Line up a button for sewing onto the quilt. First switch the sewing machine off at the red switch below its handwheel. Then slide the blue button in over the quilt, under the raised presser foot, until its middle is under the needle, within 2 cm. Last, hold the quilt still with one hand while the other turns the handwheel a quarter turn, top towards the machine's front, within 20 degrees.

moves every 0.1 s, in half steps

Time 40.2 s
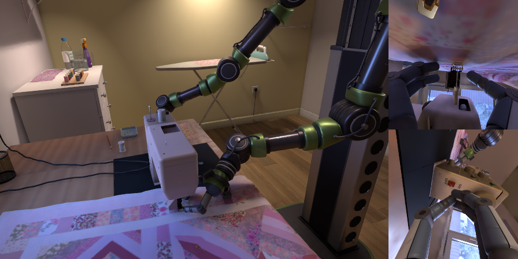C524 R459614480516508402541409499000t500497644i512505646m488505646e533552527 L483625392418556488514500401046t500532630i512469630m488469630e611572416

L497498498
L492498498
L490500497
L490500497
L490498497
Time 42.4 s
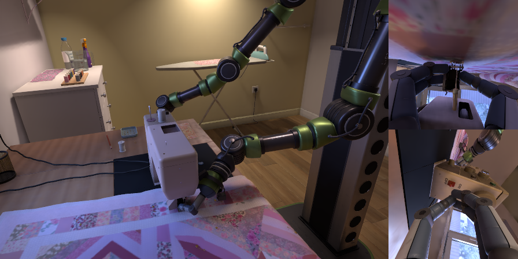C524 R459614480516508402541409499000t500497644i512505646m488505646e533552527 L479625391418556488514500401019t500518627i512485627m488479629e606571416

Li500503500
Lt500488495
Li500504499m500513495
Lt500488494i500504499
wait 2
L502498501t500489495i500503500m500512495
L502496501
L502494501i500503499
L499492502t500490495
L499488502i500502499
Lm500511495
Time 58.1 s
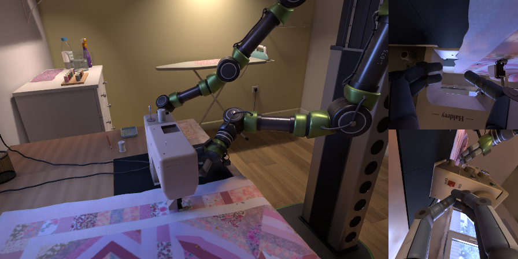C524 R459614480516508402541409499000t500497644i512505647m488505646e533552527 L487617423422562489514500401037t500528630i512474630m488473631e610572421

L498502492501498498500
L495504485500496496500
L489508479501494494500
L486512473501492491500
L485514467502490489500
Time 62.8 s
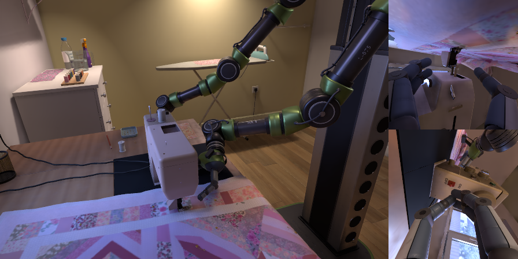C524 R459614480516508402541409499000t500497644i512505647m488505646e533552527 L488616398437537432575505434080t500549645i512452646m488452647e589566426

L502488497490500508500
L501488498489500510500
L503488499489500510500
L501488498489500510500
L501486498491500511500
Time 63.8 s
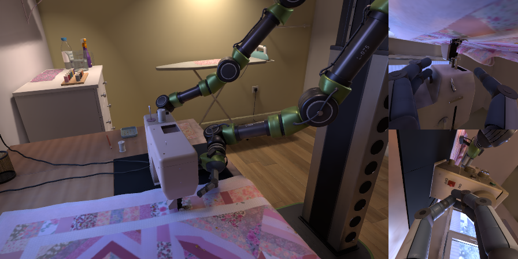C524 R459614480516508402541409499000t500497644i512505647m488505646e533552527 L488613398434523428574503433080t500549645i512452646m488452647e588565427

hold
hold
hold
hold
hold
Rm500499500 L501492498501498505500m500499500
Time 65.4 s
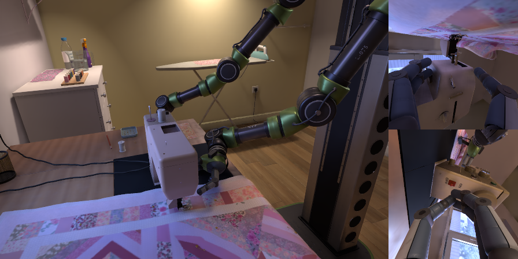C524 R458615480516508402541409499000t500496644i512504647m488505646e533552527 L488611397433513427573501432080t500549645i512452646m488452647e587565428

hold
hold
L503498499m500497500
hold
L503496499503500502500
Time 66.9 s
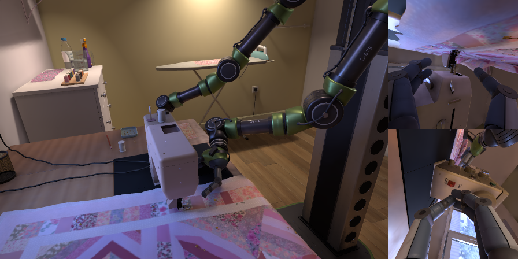C524 R459614480516508402541409499000t500496644i512505646m488505646e533552527 L492616402437540433575506434081t500549645i512452646m488451646e593567426

Rt500502500i500498499m500498499 L524504515511500490500
L517502510507500492500
hold
Ri500499499
Rt500501500
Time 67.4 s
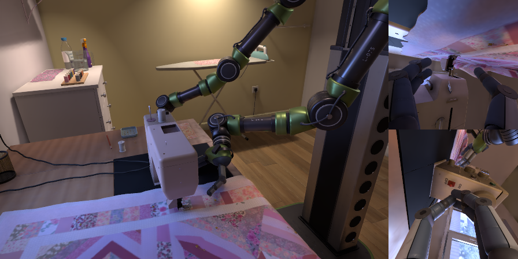C524 R459614480516508402541409499000t500497645i512505646m488505646e533552527 L495617404440547436575506434081t500549645i512452646m488451646e595568426

hold
Rt500500499
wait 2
Rt500501500i500498500 L505498503501502498500t500496500i500505500m500504500
L509496512503506495500t500488490i500512490m500512490
L515492525506512487500t500488489i500512489m500512489
Ri500498499 L521488539508518479500t500487486i500512486m500513486
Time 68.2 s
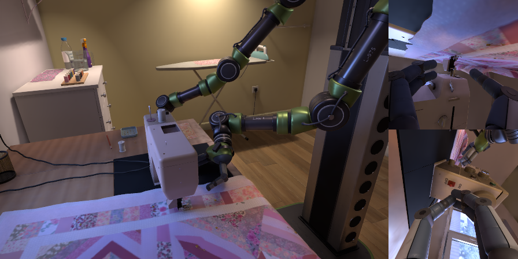C524 R459614480516508402541409499000t500497644i512505647m488505646e533552527 L496616406440550438573504432059t500539639i512463639m488463639e597568426

L525486551510524471500t500489491i500511491m500511491
L527486559511528467500t500489495i500511495m500511495
L525486562512530465500t500501500i500499500m500499500
L523486563512530465500t500493496i500505498m500505498
L518488563513530463500t500497498i500502499m500502499
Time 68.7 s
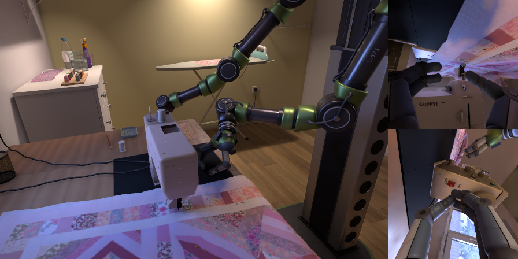C524 R459614480516508402541409499000t500497644i512505646m488505646e533552527 L501614420443569456557494418036t500527629i512474630m488474631e602570426

L516490562513530463500t500490496i500507498m500507498
L514492562513530463500t500489495i500508497m500509497
L509492562515530464500t500500501i500501500m500501500
L505494561515530464500t500505503i500498501m500498501
L502496558515530464500i500497502
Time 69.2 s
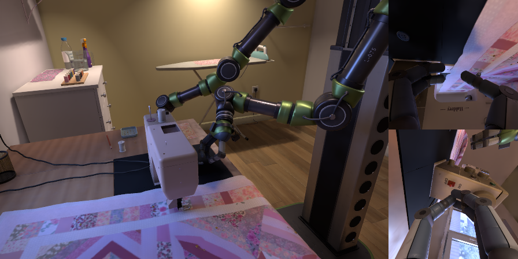C524 R459614480516508402541409499000t500497644i512505646m488505646e533552527 L503613432455585472538490408026t500521628i512478629m488479629e600569427

L499500556513530463500t500503502m500498501
L496502556513532463500
L492504556513532463500
L489504557513530463500
L486506554513530463500
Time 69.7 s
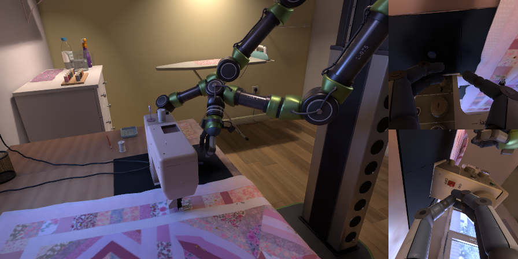C524 R459614480516508402541409499000t500497644i512505646m488505646e533552527 L502614445477597490513492401030t500524630i512477630m488477630e592566431

L482506552514530466500
L481508547513528468500
L482508541512524472500
L486506531509520477500
L491504523507514485500
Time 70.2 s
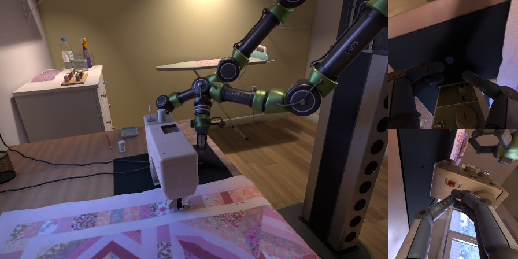C524 R459614480516508402541409499000t500497644i512505646m488505646e533552527 L498616454497600500494499400030t500524630i512477630m488477630e581560436

hold
L500500504502502497500
hold
hold
hold
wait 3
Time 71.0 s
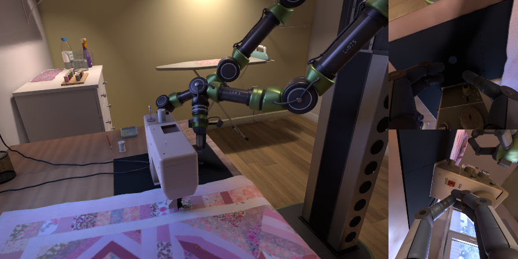C524 R459614480516508402541409499000t500497644i512505646m488505646e533552527 L498617456499600501492501400030t500524630i512477630m488477630e579558437

L503508499
L503520499
L503538499
L502552501
L502554501
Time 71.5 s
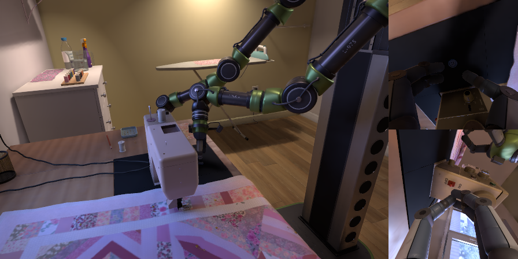C524 R459614480516508402541409499000t500497644i512505646m488505646e533552527 L498623456499600501492501400030t500524630i512477630m488477630e578558437

L502548501
L503534499
L503522499
hold
hold
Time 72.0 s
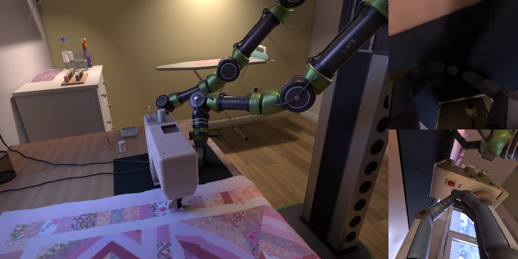C524 R459614480516508402541409499000t500497644i512505646m488505646e533552527 L498629456499600501492501400030t500524630i512477630m488477630e577557438

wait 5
L503502499
L503504499
L501506498
L501506498
L501506498
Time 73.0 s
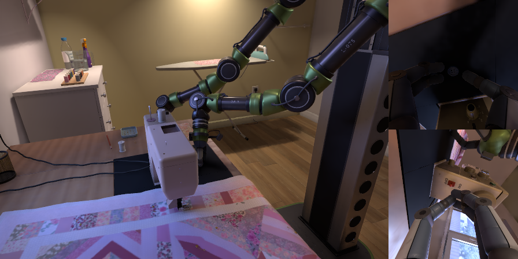C524 R459614480516508402541409499000t500497644i512505646m488505646e533552527 L498630456499600501492501400030t500524630i512477630m488477630e577557438

L503506499
L503504499
L503498499
hold
hold
hold
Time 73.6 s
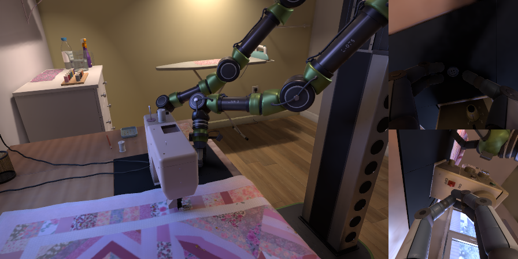C524 R459614480516508402541409499000t500497644i512505646m488505646e533552527 L498631456499600501492501400030t500524630i512477630m488477630e577557438

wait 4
Lt500498500i500501500m500501500
Lt500495500i500505500m500505500
Lt500495500
Lt500495500i500505500m500505500
Lt500495500i500505500m500505500
Lt500495500i500505500m500505500
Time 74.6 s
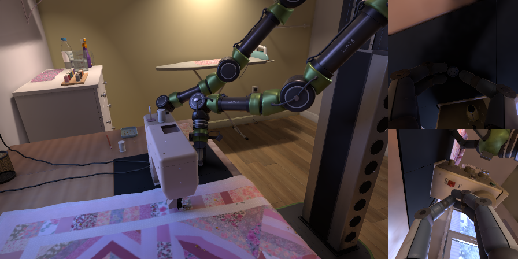C524 R459614480516508402541409499000t500497644i512505646m488505646e533552527 L498631456499600501492501400018t500518629i512483630m488483630e577557438

Lt500495500i500505500m500505500
Lt500495500i500505500m500505500
Lt500499500i500502500m500500501
Lt500499499i500500499m500501499
Lt500498498i500501498m500502498
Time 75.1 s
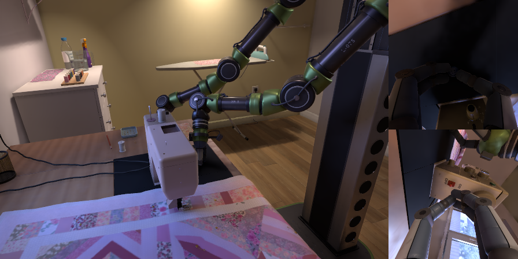C524 R459614480516508402541409499000t500497644i512505646m488505646e533552527 L498631456499600501492501400010t500513629i512487631m488486631e577557438

hold
Lt500497499i500502500m500503499
hold
hold
Li500503499
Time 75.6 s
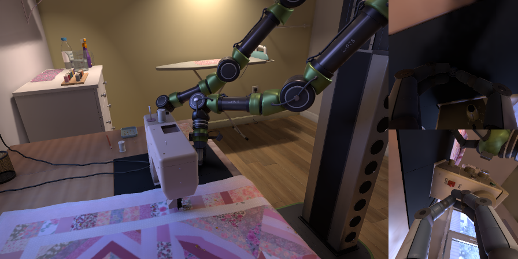C524 R459614480516508402541409499000t500497644i512505646m488505646e533552527 L498631456499600501492501400010t500513629i512487631m488486631e577557438

hold
hold
hold
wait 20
L503498499
L503494499
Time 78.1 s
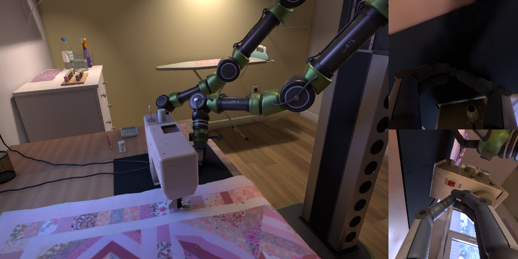C524 R459614480516508402541409499000t500497644i512505646m488505646e533552527 L498631456499600501492501400010t500513629i512487631m488486631e577557438

L504488498
L504480493
L504472482
L505468468501498503500
L505470445500492504500
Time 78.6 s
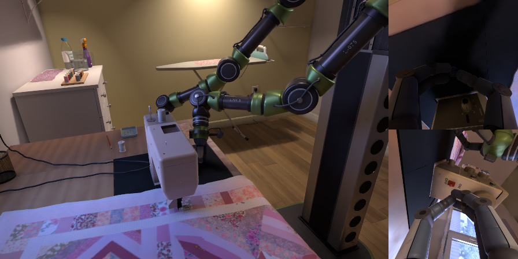C524 R459614480516508402541409499000t500497644i512505646m488505646e533552527 L498627454499600501492501400009t500513629i512488630m488486631e579559436

L506474424499488506500
L504480402498482511500
L504488385497478512500
L503494376499476513500
L501498374499478513500
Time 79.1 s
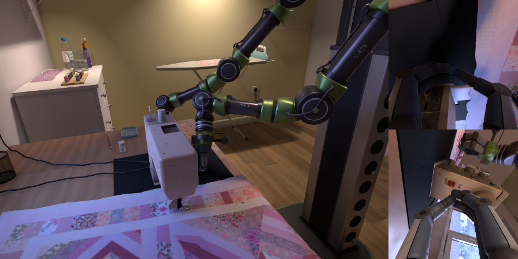C524 R459614480516508402541409499000t500497644i512505646m488505646e533552527 L498623432491600500506500400009t500513629i512488630m488486631e585564428

L500500376497478512500
L501502379497480512500
L501504383498480511500
L500508388498482511500
L499510398498486508500
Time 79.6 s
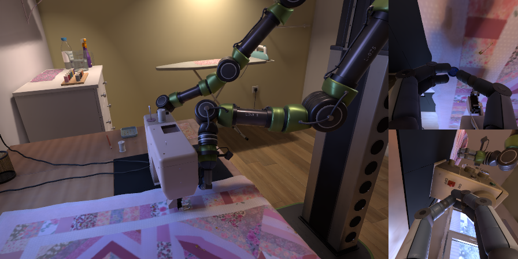C524 R459614480516508402541409499000t500497644i512505646m488505646e533552527 L498624410484599497519500402009t500513629i512488630m488486631e589566420

L500514411498488508500
L502516431
L501516452
L502512471499498502500
L503510483
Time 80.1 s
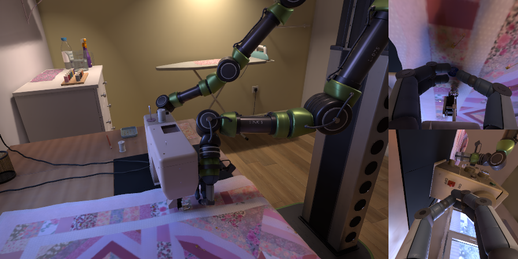C524 R459614480516508402541409499000t500497644i512505646m488505646e533552527 L497627396481598496524500403009t500513629i512488630m488486631e590567416

hold
L502502497
hold
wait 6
L503500499
L504502498
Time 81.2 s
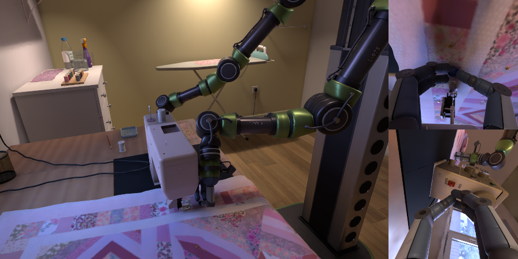C524 R459614480516508402541409499000t500497644i512505646m488505646e533552527 L497628395481598495524500403009t500513629i512488630m488486631e590567416

L504504498
L502506497
hold
hold
hold
hold
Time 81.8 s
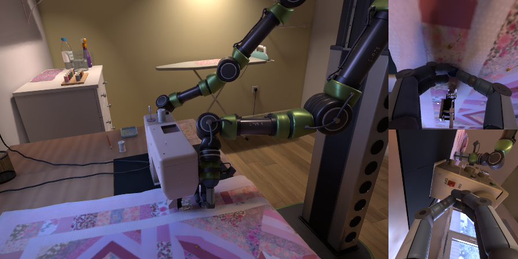C524 R459614480516508402541409499000t500497644i512505646m488505646e533552527 L497629395481598495524500403009t500513629i512488630m488486631e590567416

Li500501499m500504498
hold
Lt500498500m500502499
Lt500499500i500500501m500501500
Lt500501500i500499500m500498500
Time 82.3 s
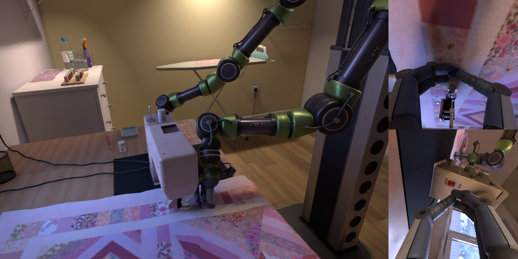C524 R459614480516508402541409499000t500497644i512505646m488505646e533552527 L497629395481598495524500403009t500513630i512488630m488486631e590567416

Lt500503499i500497500m500497500
Lt500505500i500495500m500495500
Lt500507500i500493500m500495500
Lt500505500
hold
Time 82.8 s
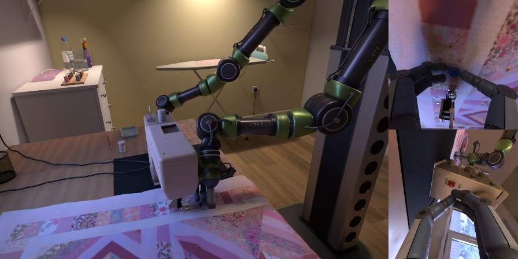C524 R459614480516508402541409499000t500497644i512505646m488505646e533552527 L497629395481598495524500403023t500520629i512481630m488480631e590567416

hold
hold
hold
hold
hold
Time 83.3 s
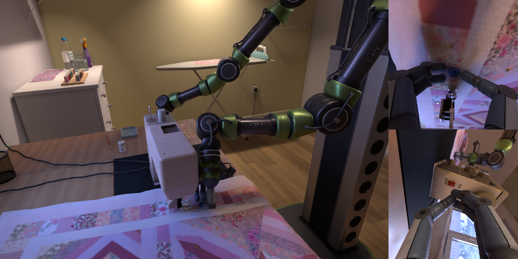C524 R459614480516508402541409499000t500497644i512505646m488505646e533552527 L497629395481598495524500403024t500521629i512480630m488480631e590567416

hold
hold
hold
hold
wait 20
L504496500t500495500i500505500m500506499
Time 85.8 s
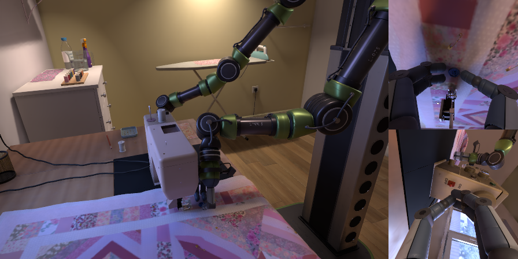C524 R459614480516508402541409499000t500497644i512505646m488505646e533552527 L497629395481598495524500403024t500521629i512480630m488480631e590567416

L504494500
L508488502504506500500t500495500
L511484502509514501500t500495500i500505500m500505500
L515484502515524502500t500495500i500505500m500505500
L516484500518532504500t500495500i500505500
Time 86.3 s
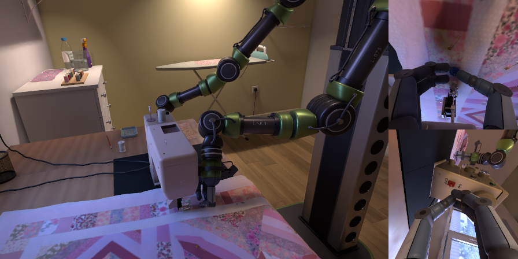C524 R459614480516508402541409499000t500497644i512505646m488505646e533552527 L498627395481598499520503402011t500514629i512486630m488487630e593568415

L515488502522538506500t500495500i500505500m500505500
L513486501521540508500t500495500i500505500m500505500
L513490501522542511500t500495500i500505500m500505500
L512490500521540512500i500505500m500504500
L509492501518540516500t500498499i500501499m500501499
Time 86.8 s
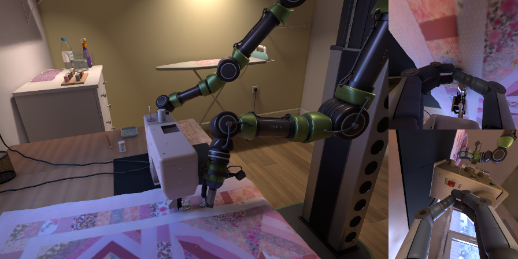C524 R459614480516508402541409499000t500497644i512505646m488505646e533552527 L501625396479596519493518402000t500507629i512493630m488494630e601570413

L506492501517540518500t500497498i500502499m500502499
L504492500515540521500t500497498i500502499m500503499
L503492499513538524500
L503494499511536528500t500499500i500501500m500501500
L503496499509534531500
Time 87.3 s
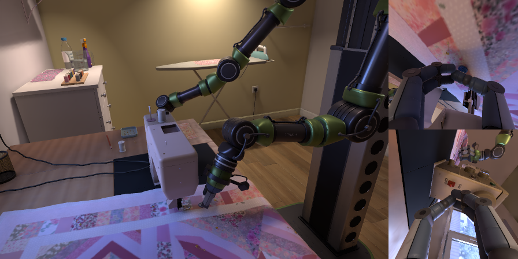C524 R459614480516508402541409499000t500497644i512505646m488505646e533552527 L501623397473589538460525412000t500505628i512495630m488496630e608572412

L501498498507530535500
L500498500503528537500
L498500499501524540500
L498500499498520541500
L498502499495516544500
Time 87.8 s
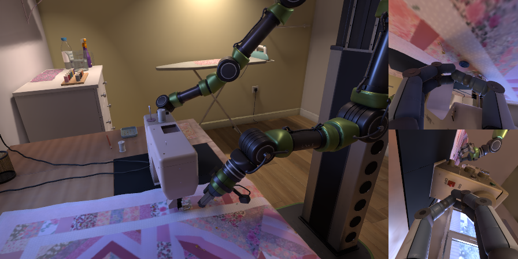C524 R459614480516508402541409499000t500497644i512505646m488505646e533552527 L501623397460579546438514423000t500505629i512495630m488495630e616573413

L498504499492510544500
L499506502487504544500
L501508503485498544500
L501510503484494542500
L502510501483490539500
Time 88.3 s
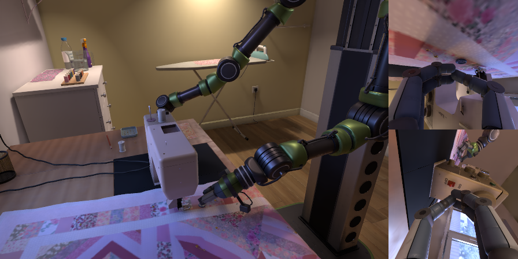C524 R459614480516508402541409499000t500497644i512505646m488505646e533552527 L500624397439567542435488425000t500505629i512495630m488495630e625573416

L503508502486490531500
L503506502489492522500
hold
L502500501
L502500501499498502500
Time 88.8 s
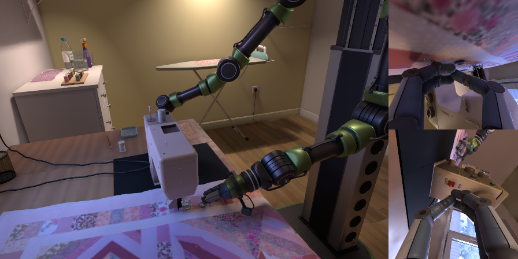C524 R459614480516508402541409499000t500497644i512505646m488505646e533552527 L499625397428560534442473423000t500505629i512495630m488495630e629573418

hold
hold
hold
hold
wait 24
L501500498503500499500
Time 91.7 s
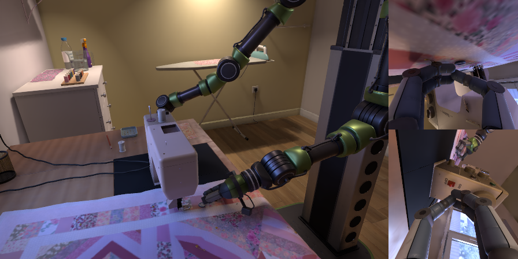C524 R459614480516508402541409499000t500497644i512505646m488505646e533552527 L499625397427560533442473423000t500505629i512495630m488495630e630573418

hold
L499500497507498497500
L499500497509496496500
L496498495509496496500
L493498496507498497500
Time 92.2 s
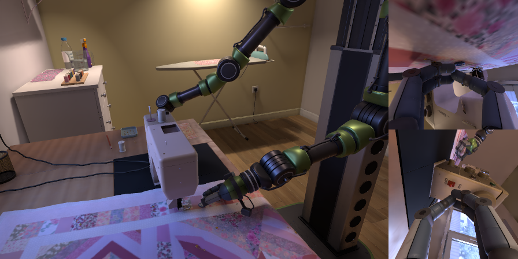C524 R459614480516508402541409499000t500497644i512505646m488505646e533552527 L499626397428560535443478421000t500505629i512495630m488495630e629573417

L490498497
L488498497
L486498496
L488498497
L489498498
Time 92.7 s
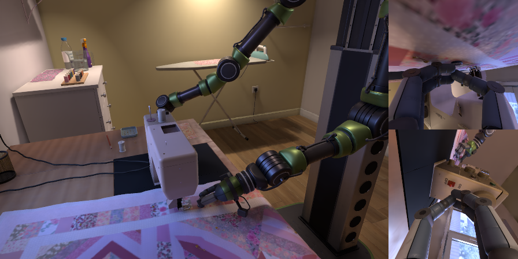C524 R459614480516508402541409499000t500497644i512505646m488505646e533552527 L496626396429560536443479421000t500505629i512495630m488495630e626573416

L492498498
hold
L498498499
hold
hold
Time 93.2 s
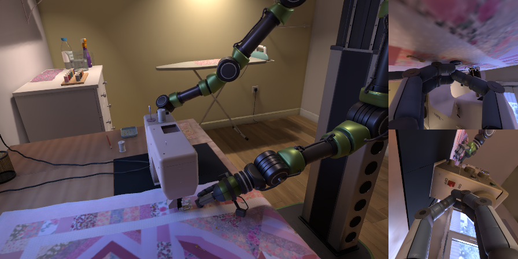C524 R459614480516508402541409499000t500497644i512505646m488505646e533552527 L495625396429560536443479421000t500505629i512495630m488495630e625573416

hold
hold
hold
hold
hold
